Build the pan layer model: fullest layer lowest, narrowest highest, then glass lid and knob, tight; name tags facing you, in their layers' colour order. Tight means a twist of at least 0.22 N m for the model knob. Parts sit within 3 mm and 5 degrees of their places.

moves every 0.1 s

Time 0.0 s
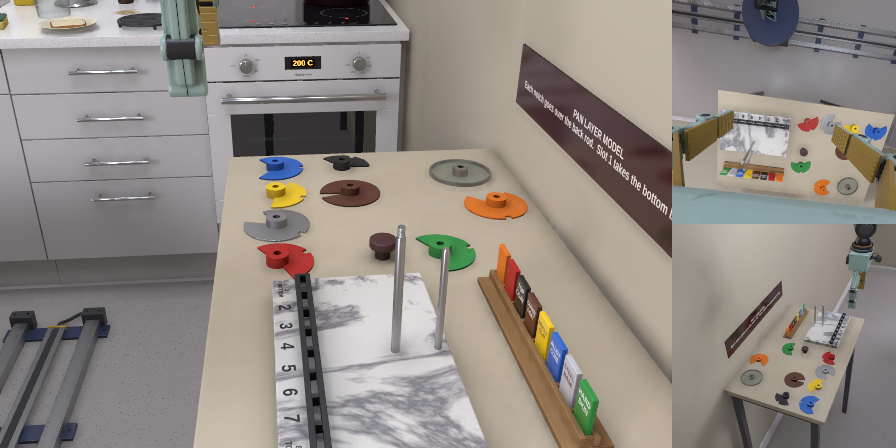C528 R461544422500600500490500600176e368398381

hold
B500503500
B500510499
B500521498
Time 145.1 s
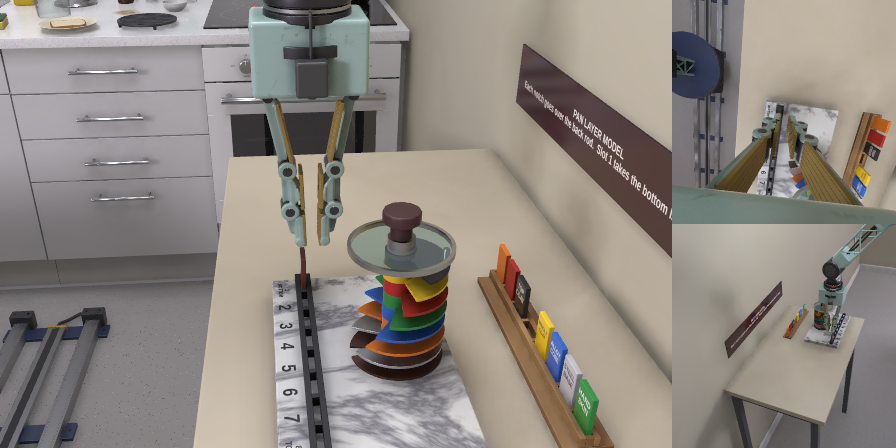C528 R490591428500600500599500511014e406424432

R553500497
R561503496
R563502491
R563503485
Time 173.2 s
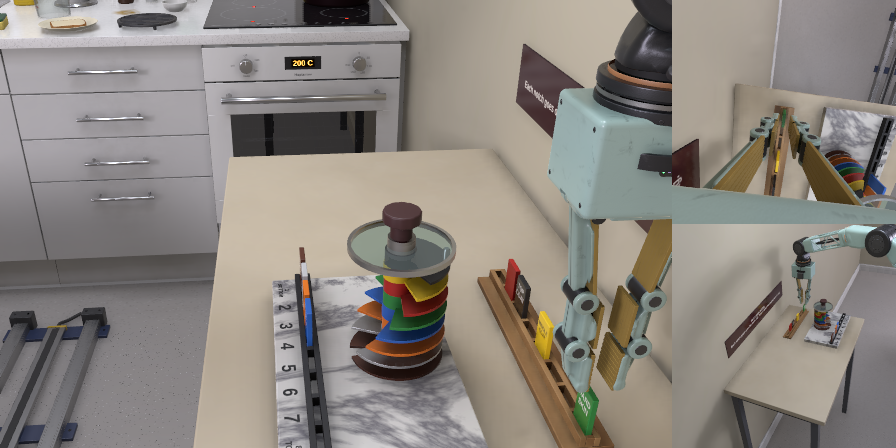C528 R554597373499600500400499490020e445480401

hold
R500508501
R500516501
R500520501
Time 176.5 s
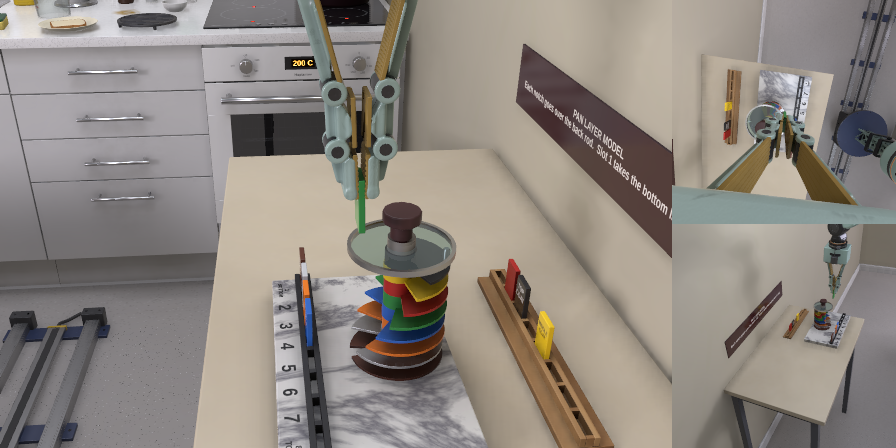C528 R499558389502600499401502490004e396417414

R475540507
R485551504
R489556503
R494557502
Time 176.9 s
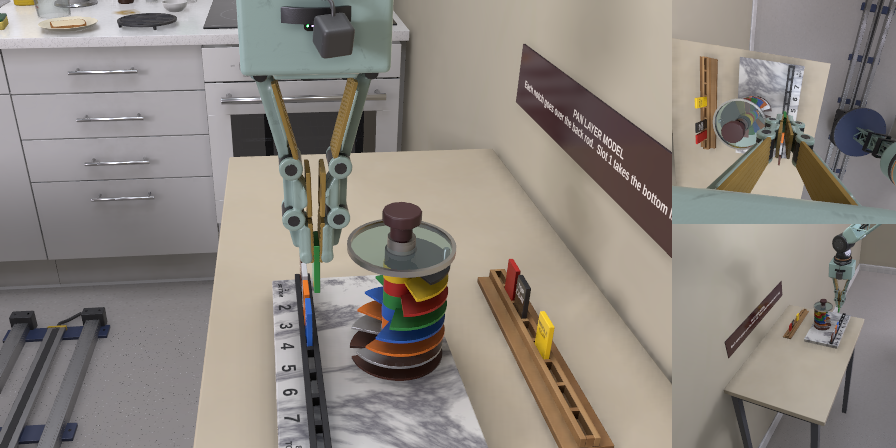C528 R491575392500600500401500490004e401421413

R496552501500499499500
R498539500
R499525500500500499500
R500511500
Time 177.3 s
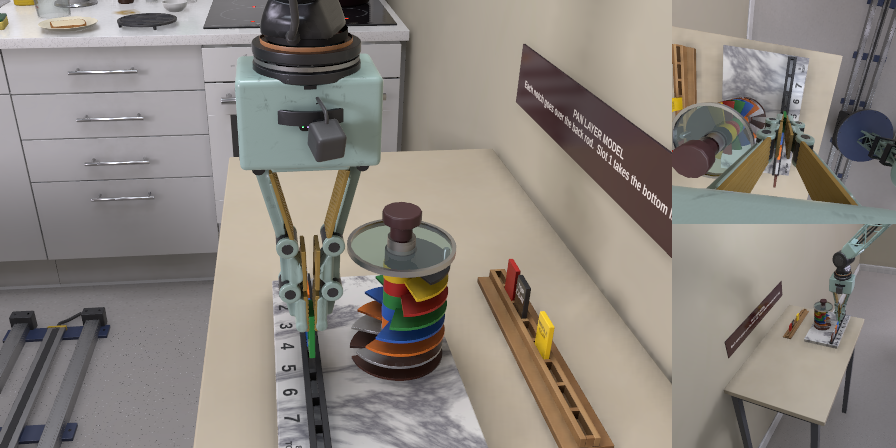C528 R489596392500600500401500489004e409428411

R500504500
hold
hold
hold
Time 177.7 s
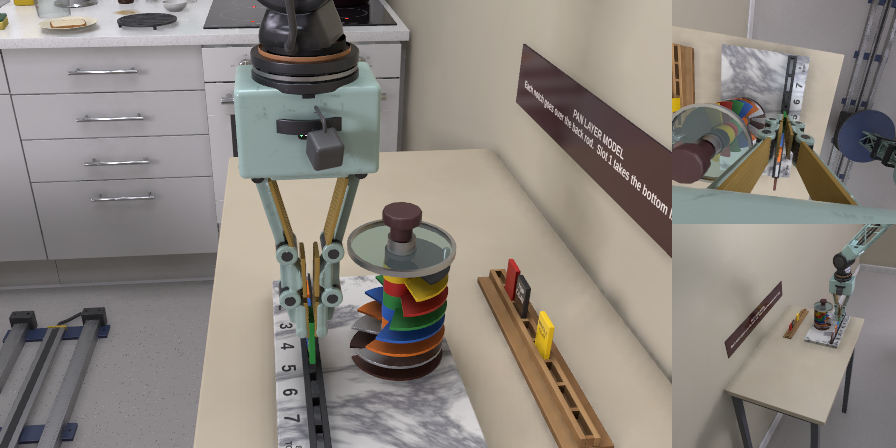C528 R489597392500600500401500489004e409428411

R500501500
R500503500
R499505500
R500505500
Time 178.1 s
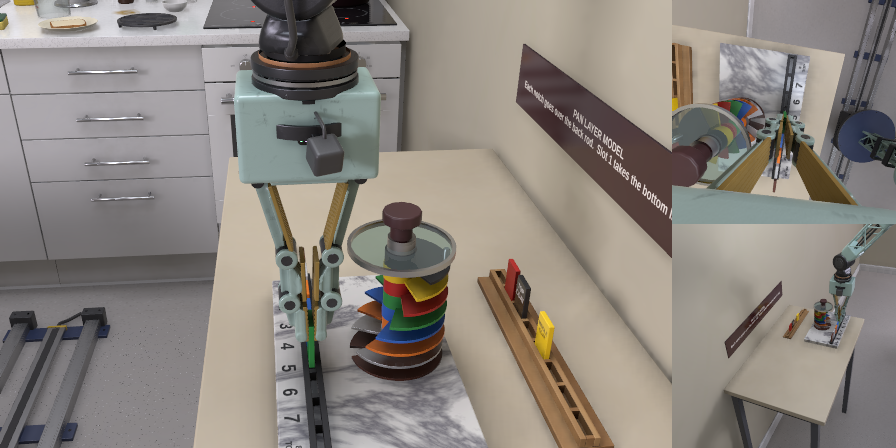C528 R489599392500600500401500489004e410429411

R500504500
R500504500
R500504500
R500504500
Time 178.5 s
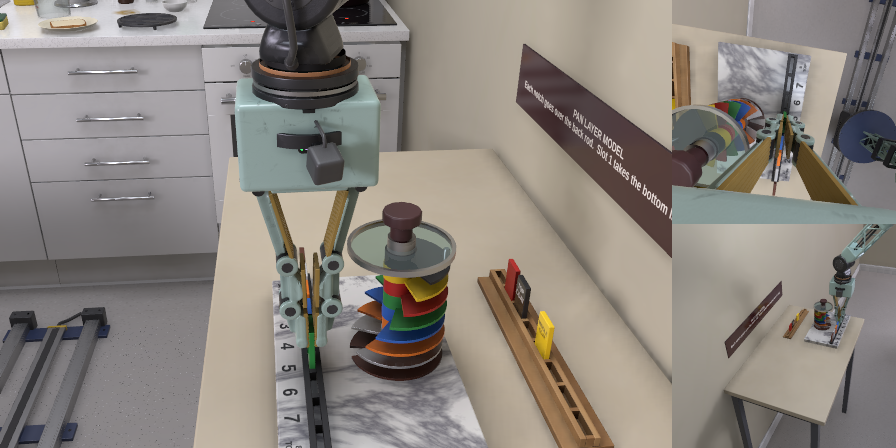C528 R489600392500600500401500489004e410430411

R500503500
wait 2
R499500500500500500510
R500500500500500500508
R500500500
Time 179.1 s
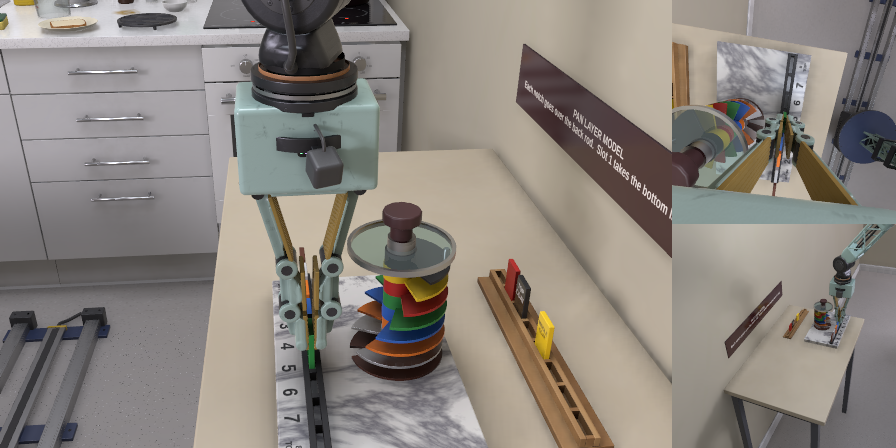C528 R489601392500600500401500489004e411430411

hold
hold
hold
R500498500
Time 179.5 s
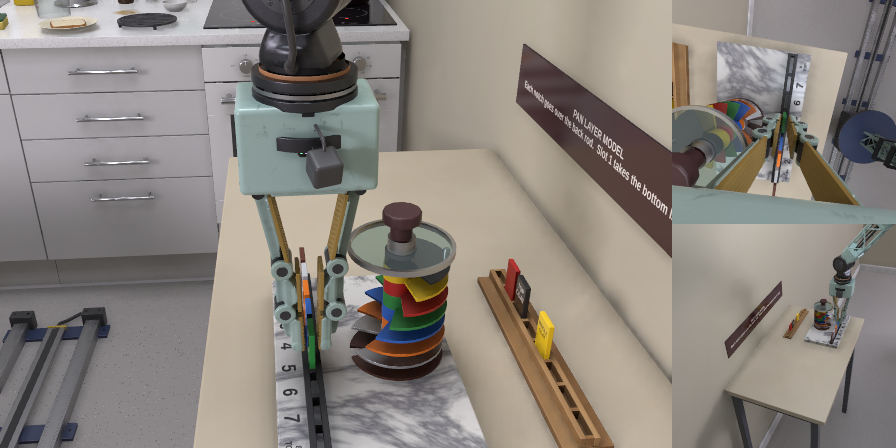C528 R489601392500600500401500489014e411430411

R500489500
R500479500
R498475502
R496479505
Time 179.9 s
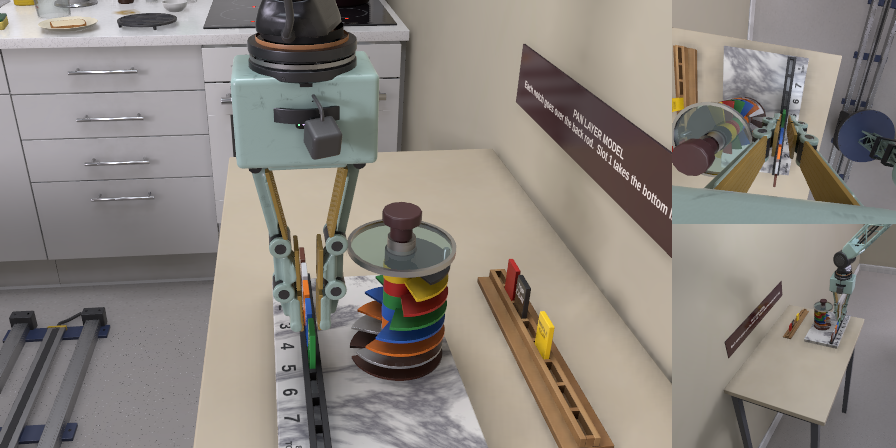C528 R489594392501600500401501489014e407426412

R490488510
R485495517
R490500526
R500501534
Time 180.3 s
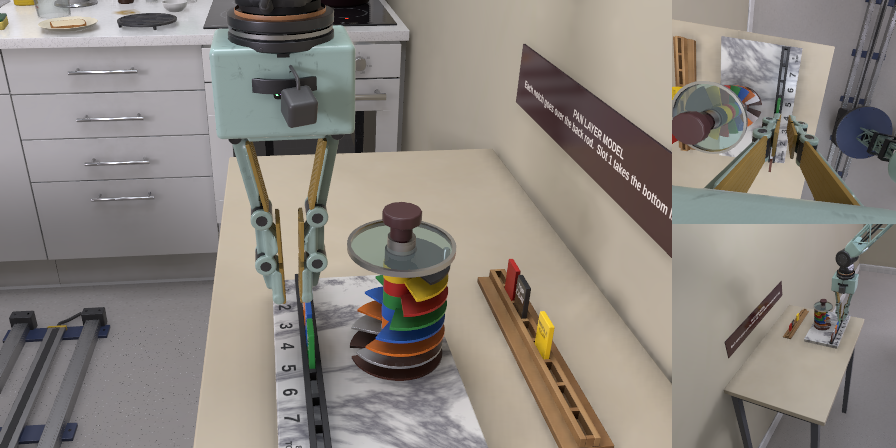C528 R484591399501600500401501489014e403422416

R514501544
R525501550
R537501548
R546501539501500500506
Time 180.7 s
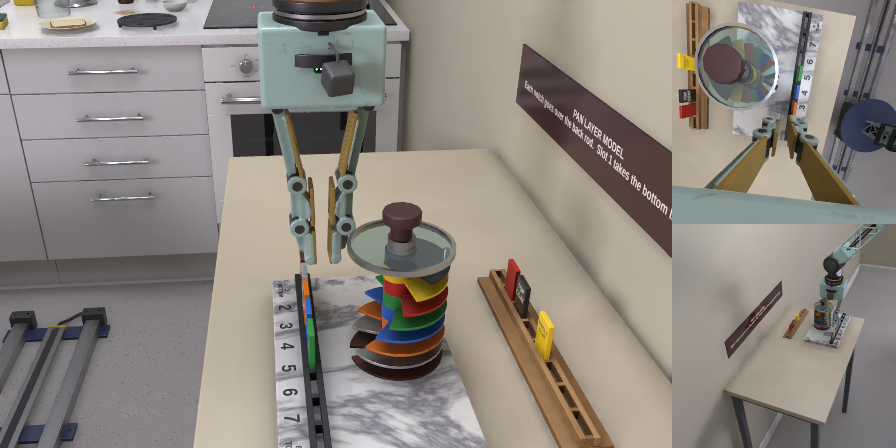C528 R494591419500600499401500489014e408426427

R555502526
R560502516
R563502507
R564502502501501498500
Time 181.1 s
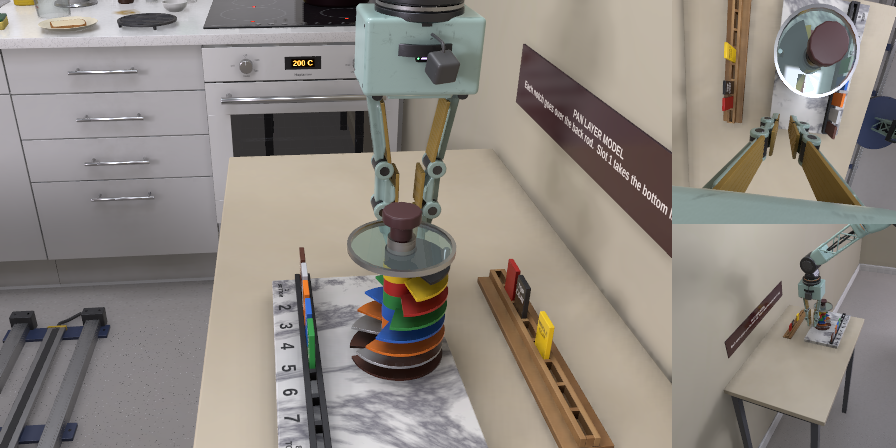C528 R519591428498600499401498489020e423440432

R563502500
R561502500
R550504499
R537507499
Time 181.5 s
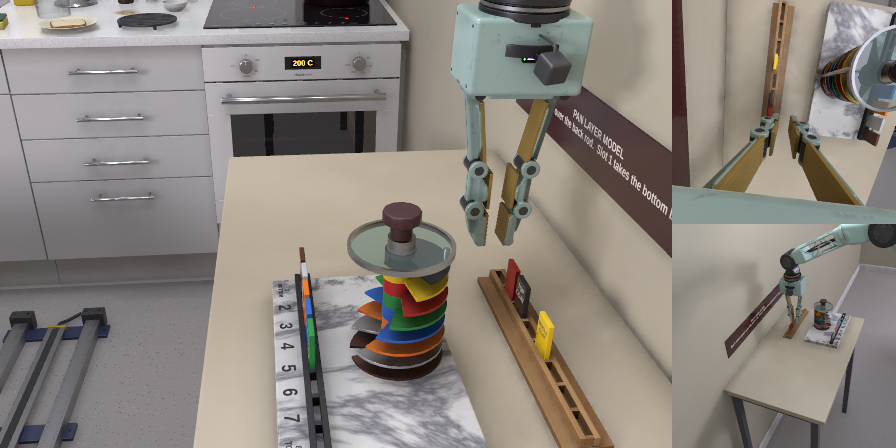C528 R543592428497600500401497490020e437459432

R521511499
R510515498
R503511498
R501504498
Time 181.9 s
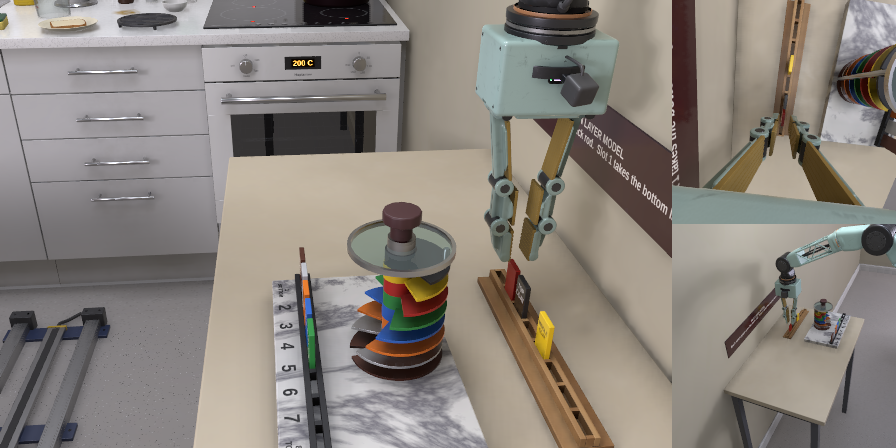C528 R549597428499600500400499490020e441465432

hold
hold
hold
hold
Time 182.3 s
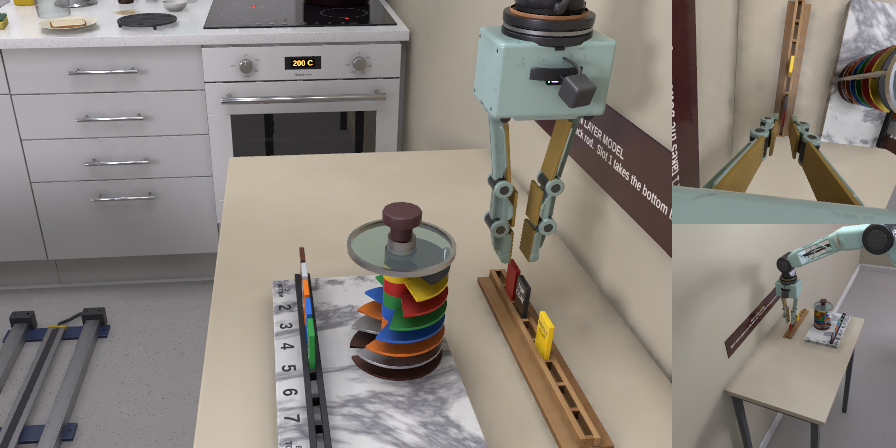C528 R549597428500600500400500490020e441464432

R500508500
R501516500
R501520500
R501517500
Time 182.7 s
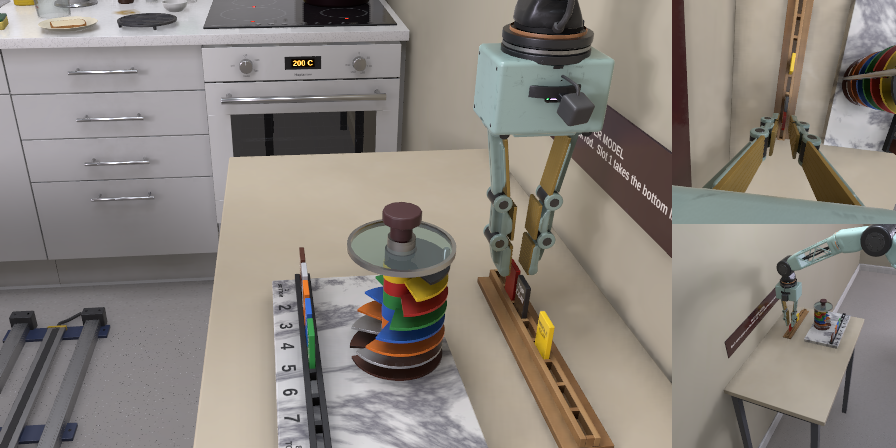C528 R549602428500600500400500490020e442467432

R500510500
hold
hold
R500499500500500500480
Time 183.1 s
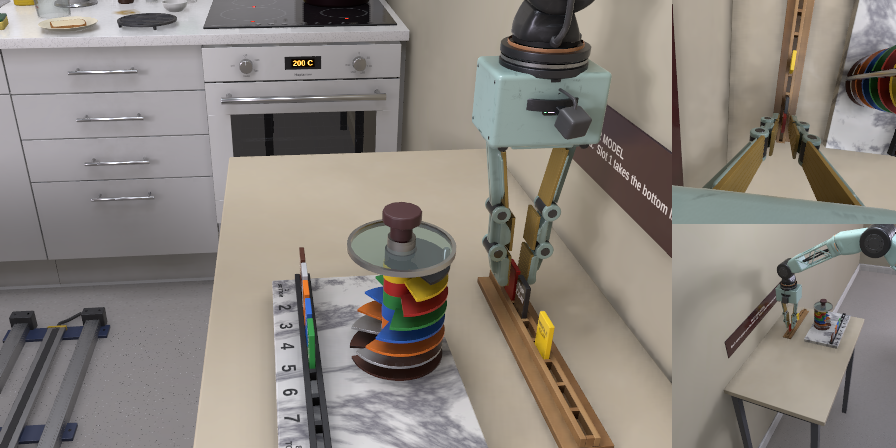C528 R549605428500600500400500490020e443468432

hold
hold
hold
hold
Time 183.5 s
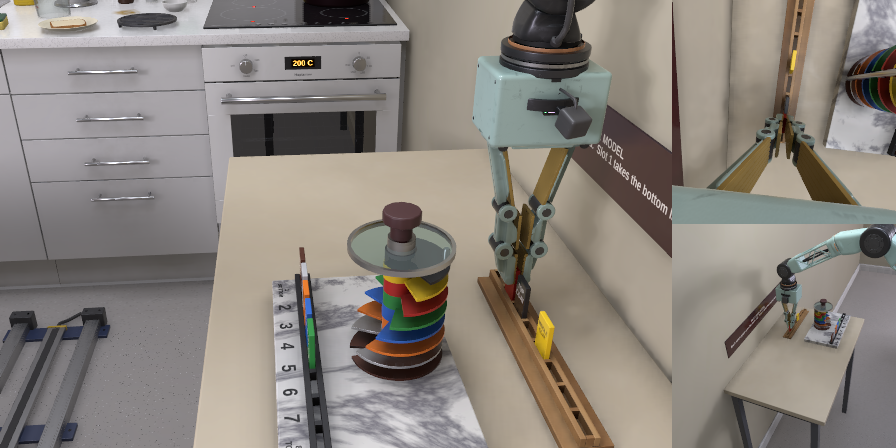C528 R549605428500600500400500490005e443468432

hold
hold
hold
R500489500
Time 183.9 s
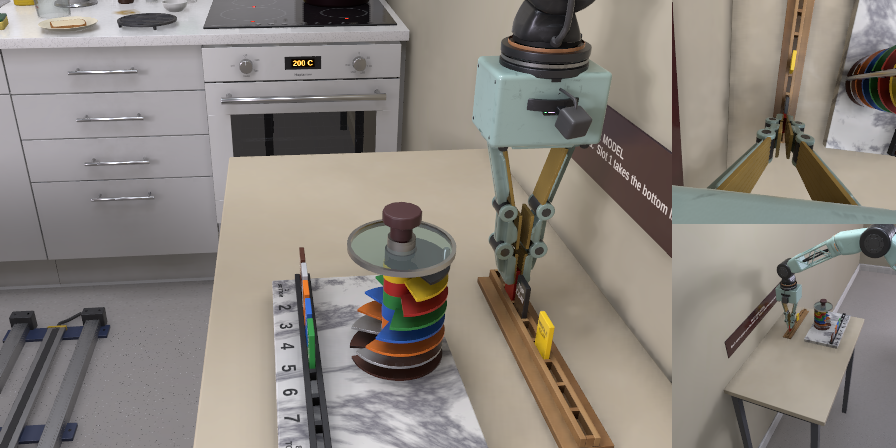C528 R549604428500600500400500490004e443468432

R500477500
R499463500500501500500
R498458498500503500500
R492459494500512501500
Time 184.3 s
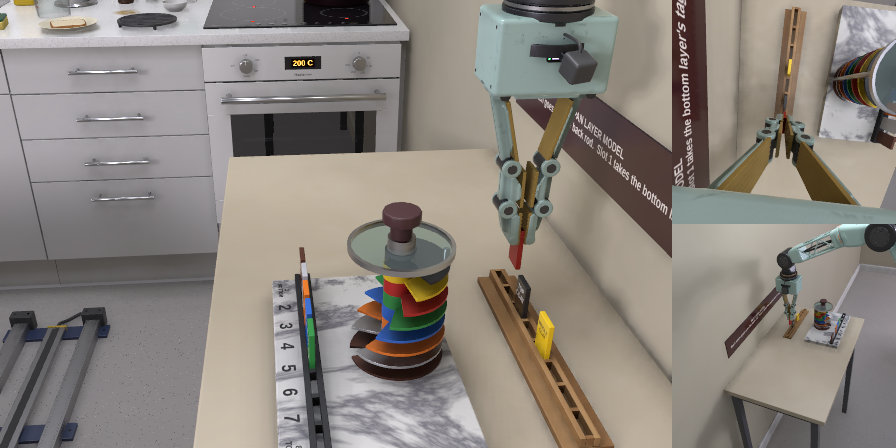C528 R548589428501600500400501494004e439461432

R486465490500521501500
R482469486500528501500
R479467483500532501500
R478467483501534501500
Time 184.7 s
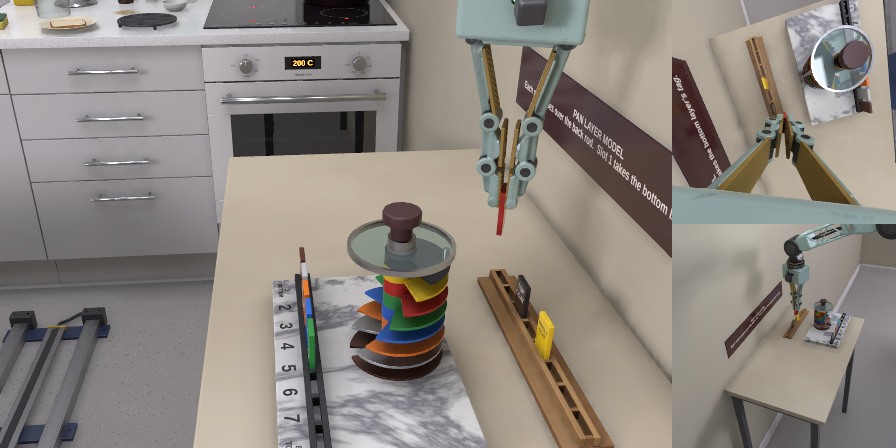C528 R542576422501600500405501531004e431449429

R477467483501534502500
R477468483500534502500
R477469483500534502500
R476473482500534502500
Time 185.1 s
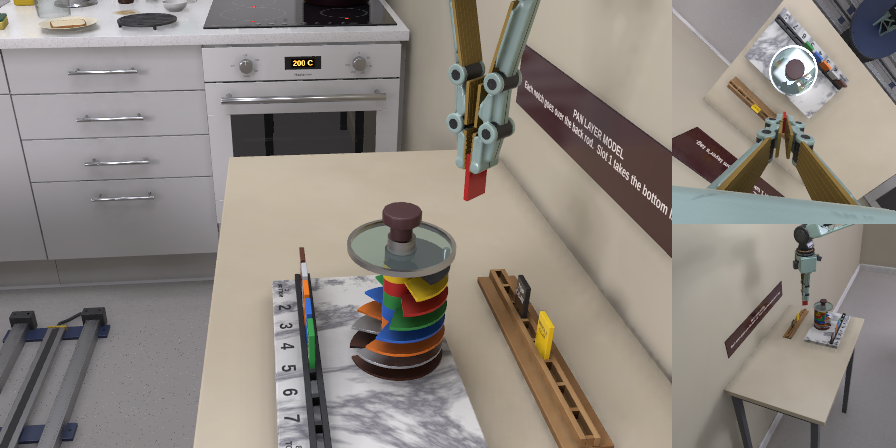C528 R530561414501600500438500578004e420437425

R474478480500534502500
R471487477500535501500
R468493476500534501500
R467497474500534502500
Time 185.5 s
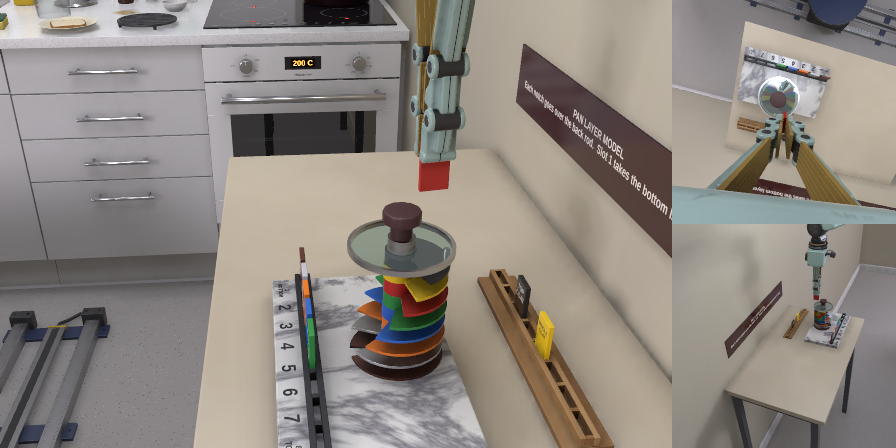C528 R519556405501600501478500598004e410427421

R467498474500534502500
R466500474499534502500
R466501474499534501500
R469504476499534501500
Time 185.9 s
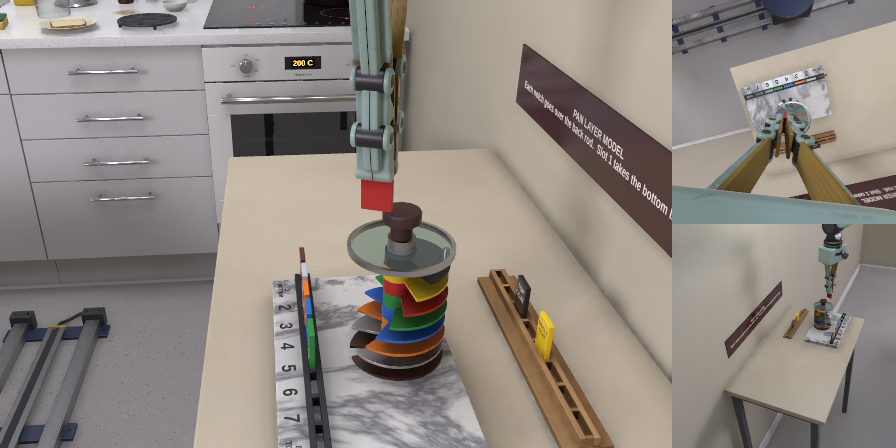C528 R503556393501600500536499593004e400420416

R472509478500534501500
R478519483500534502500
R483528487500534502500
R488536491499534501500
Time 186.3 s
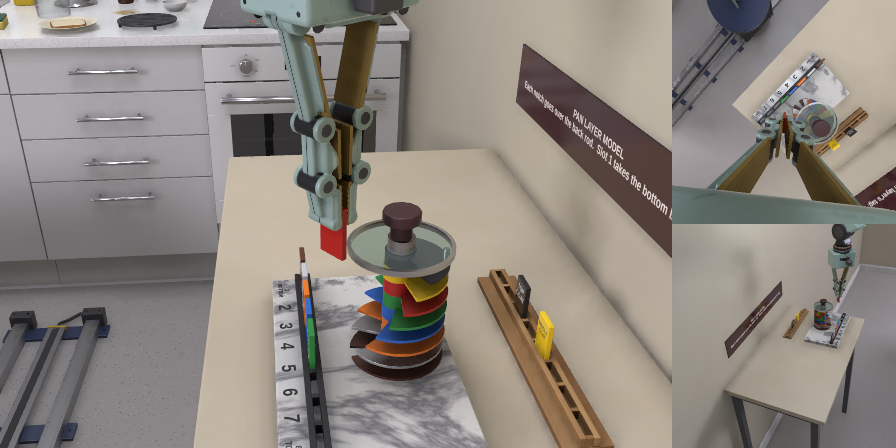C528 R494566386500600501577500564004e397418411

R490539493499534501500
R492541494499534500500
R493541494500532500500
R494542496500524499500
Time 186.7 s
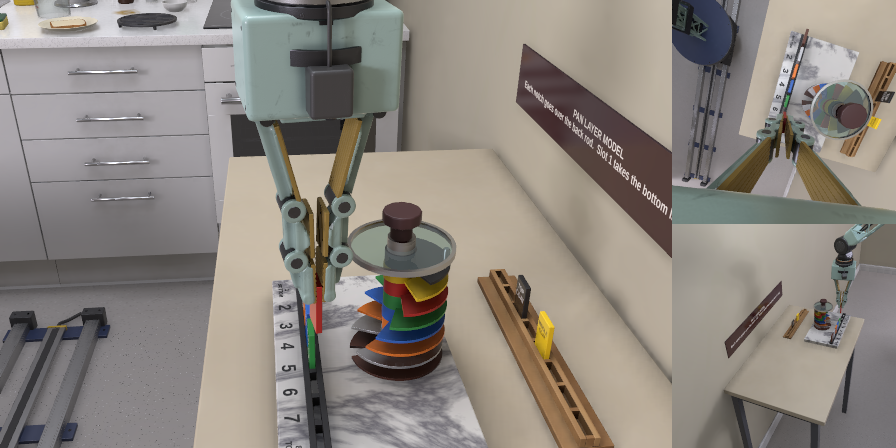C528 R491583383499600500598501520004e403424408

R497541497500515499500
R498535499499507499500
R499524500
R499512501
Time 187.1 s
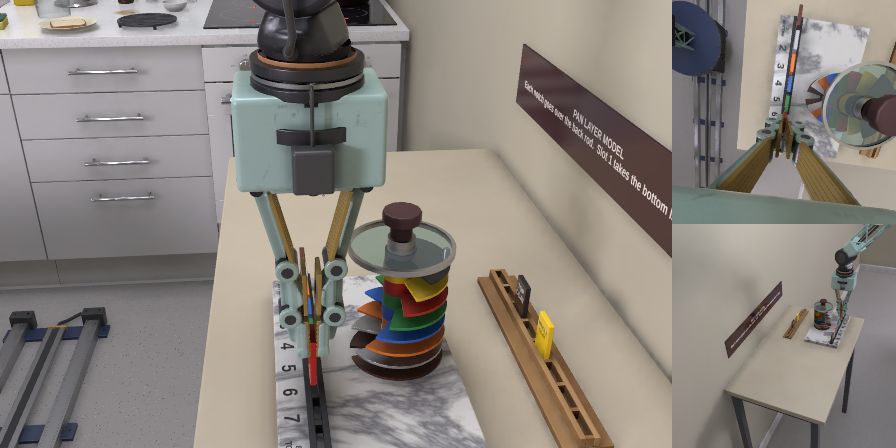C528 R490597383500600500599500511004e409429406

R500504500500500500500
R500499500
hold
hold
hold
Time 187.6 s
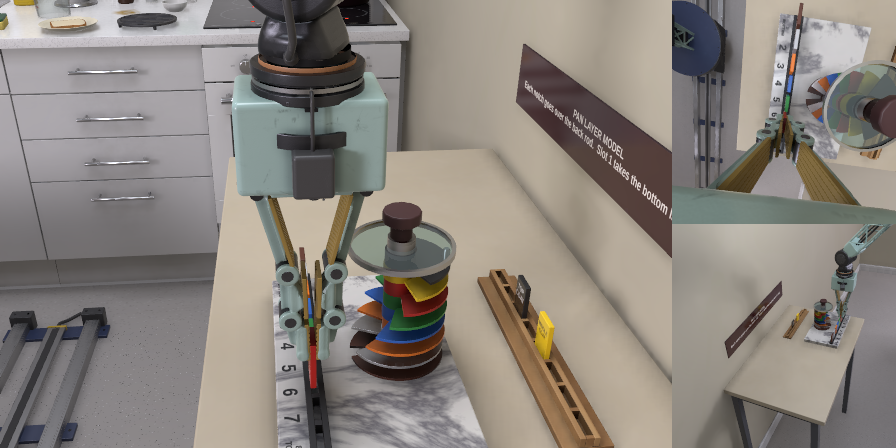C528 R490597383500600500599500511004e409430406

R501501500
R501503500
R501504500
R500505500
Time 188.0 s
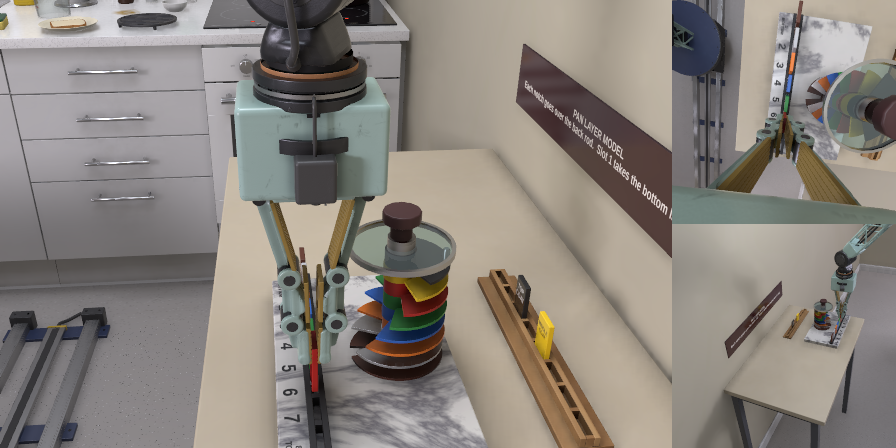C528 R490598383500600500599500511004e410431406

R500505500
R500505500
R500504500
R500504500
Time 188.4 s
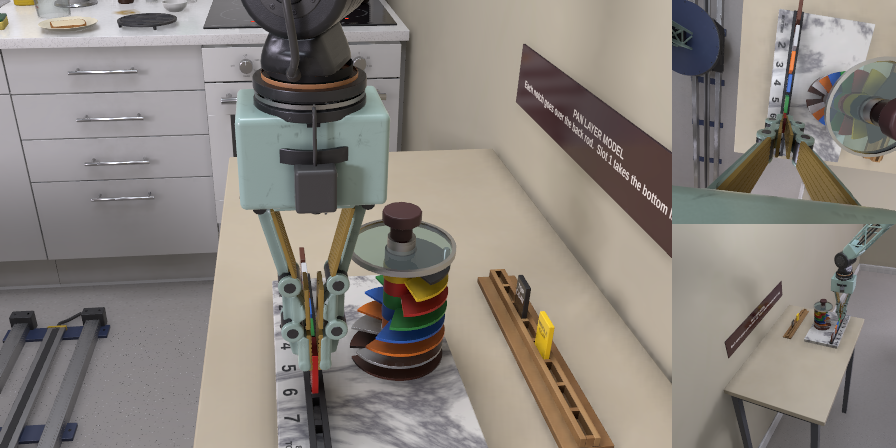C528 R491600383500600500599500511004e411432405

R500504500
hold
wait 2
R500500500500500500510
R500500500500500500508
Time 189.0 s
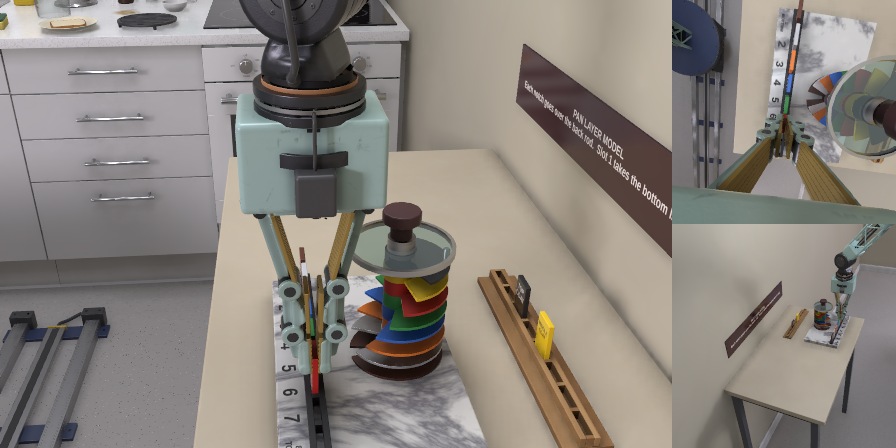C528 R490601383500600500599500511004e411432405

hold
hold
hold
hold
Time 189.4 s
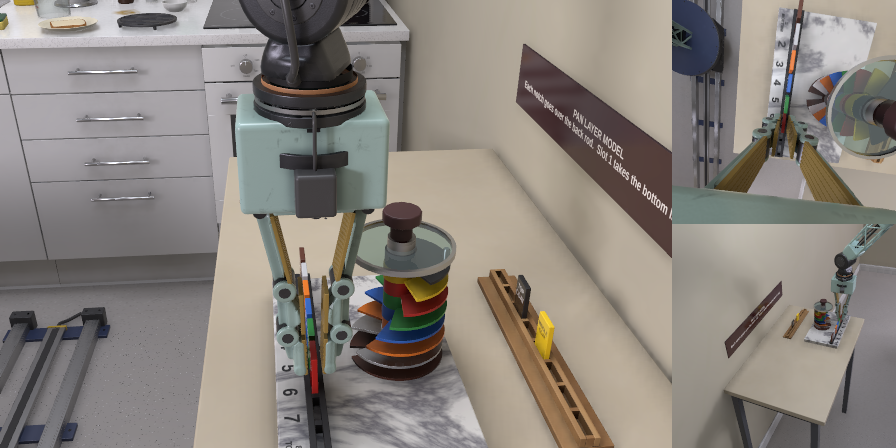C528 R490601383500600500599500511014e411432405

R500494500
R500483500
R501475498
R503476494
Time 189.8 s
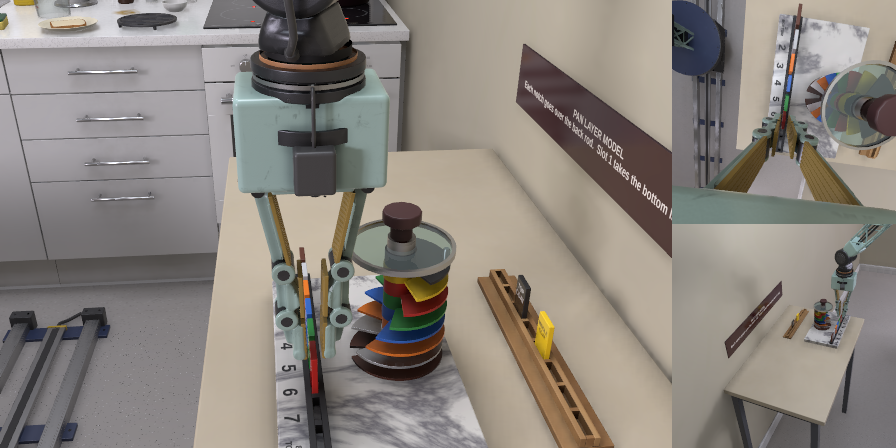C528 R491595382500600500599500511014e408429406

R512484487500500500506
R524493479
R540500476
R553503480
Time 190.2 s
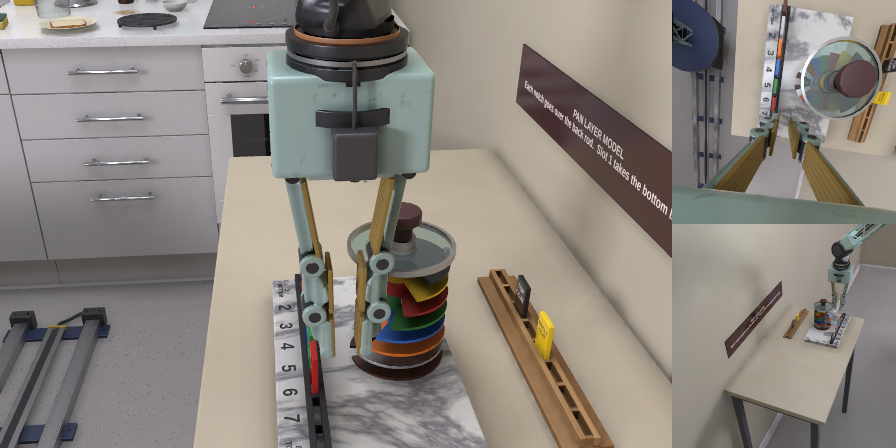C528 R501590375500600500599500511020e412433402

R561503492
R563503506
R560502521
R556502533
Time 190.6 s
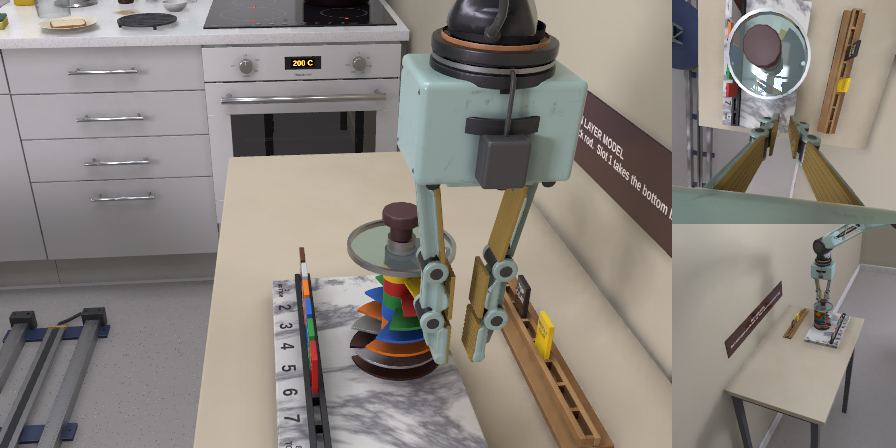C528 R526591376498600501599502511020e427450403

R551502542
R547503546
R540503542500501498500
R532505534
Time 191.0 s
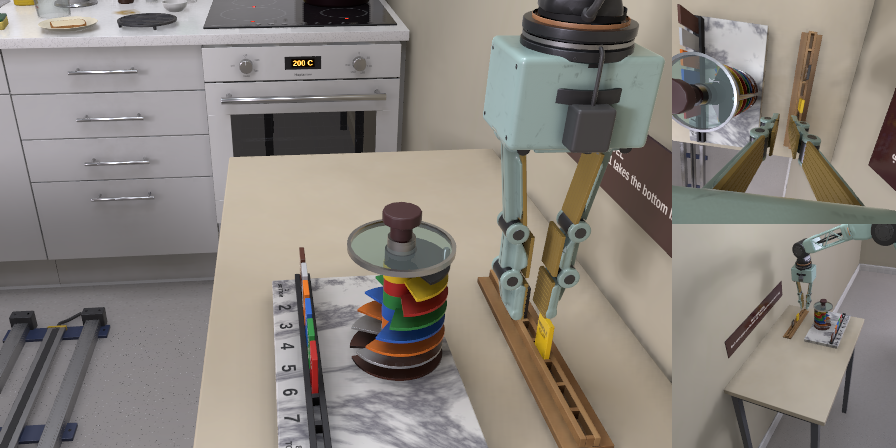C528 R544591392498600500599502511020e439464413

R522509523
R511515512
R504515505
hold
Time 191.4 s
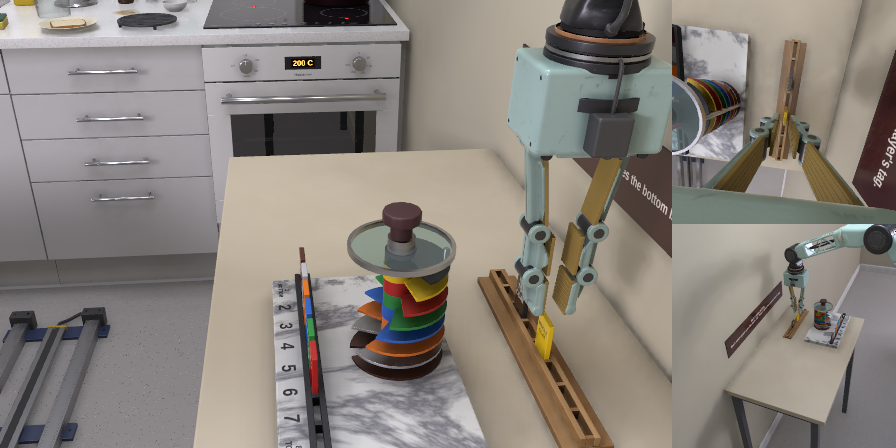C528 R552596400499600500600501510020e443471416

hold
hold
hold
R501508500
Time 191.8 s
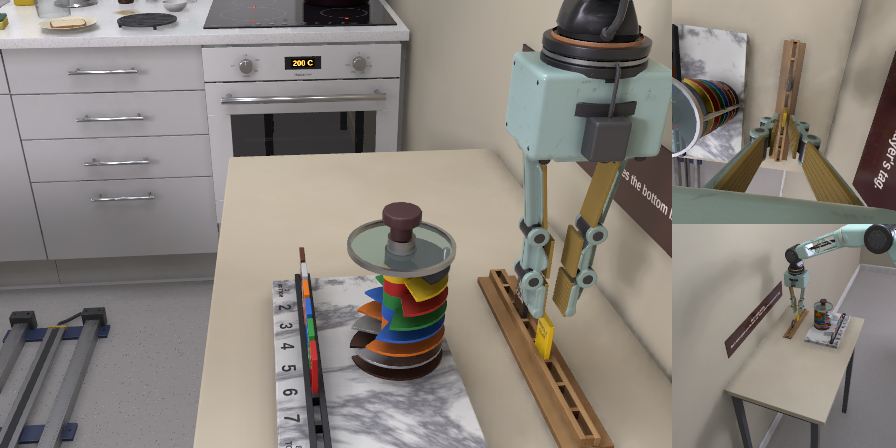C528 R552597400500600500600500510020e443470416

R501516500500501500500
R501521500
R500518501
R500511500
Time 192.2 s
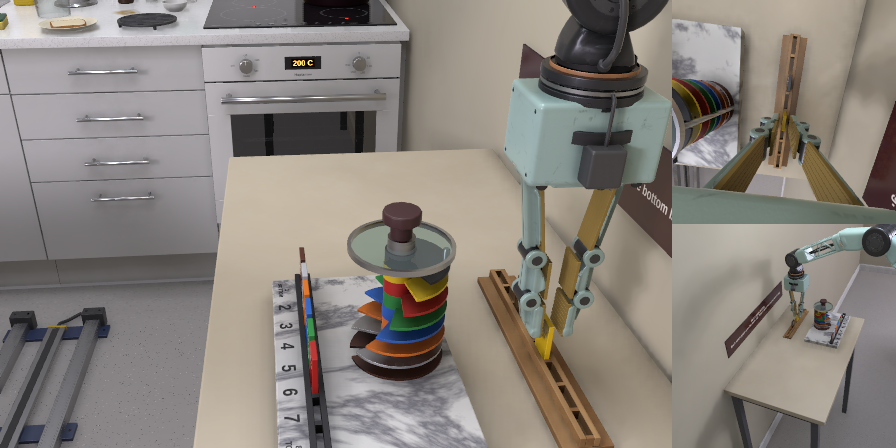C528 R552604401499600500600501509020e445474416

R500504500
hold
R500499500500500499480
hold
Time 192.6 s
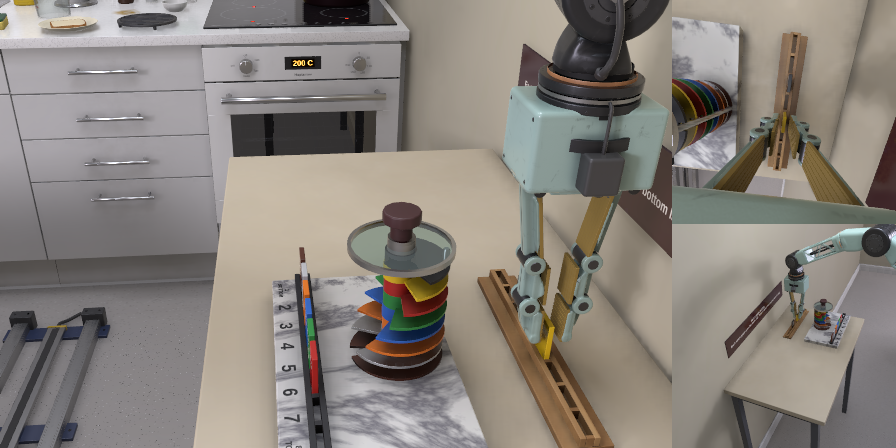C528 R552605401500600500600500509020e445474416

hold
hold
hold
hold
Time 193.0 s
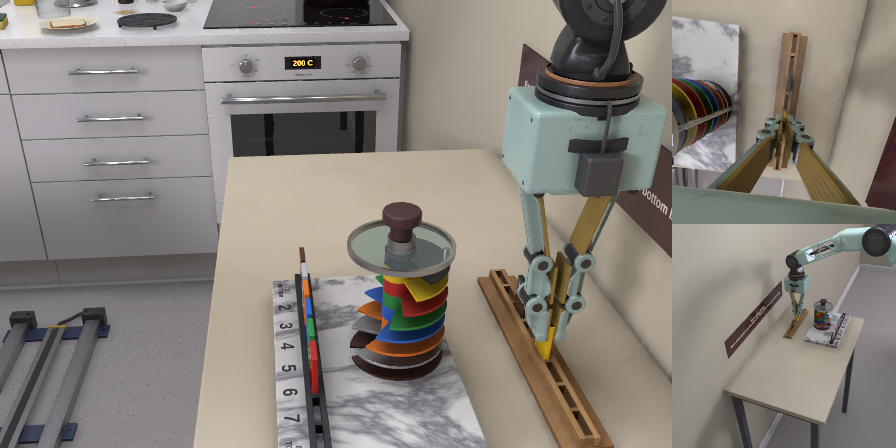C528 R552605400500600500600500509004e444473416

hold
hold
R500490500
R500477500
R498461500
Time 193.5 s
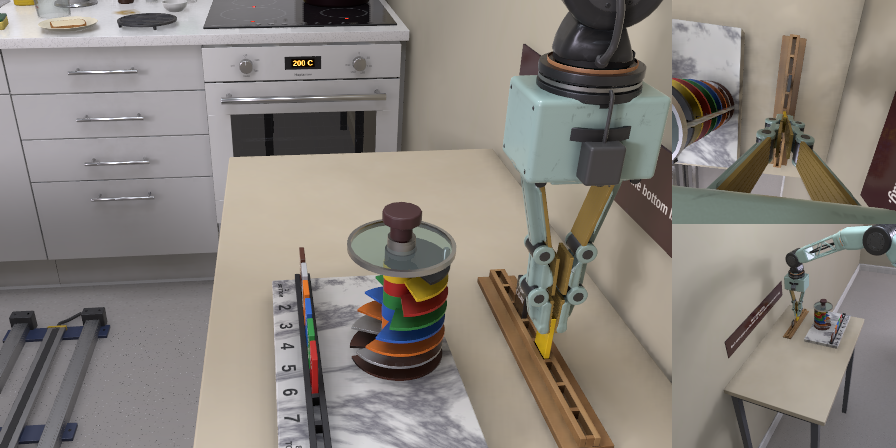C528 R552600400500600500600500509004e443471416

R496453498
R486450494
R476452489
R469453486
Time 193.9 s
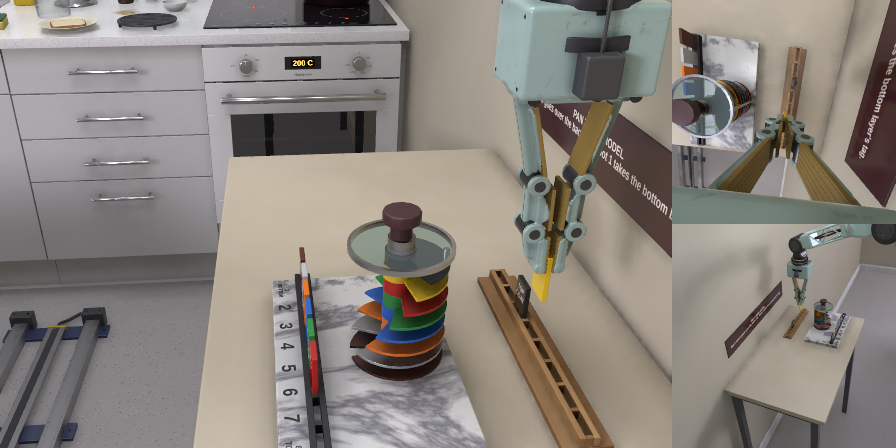C528 R548583399501600500600499509004e435457416

R466451485
R463454483
R459458481500499503500
R453470479
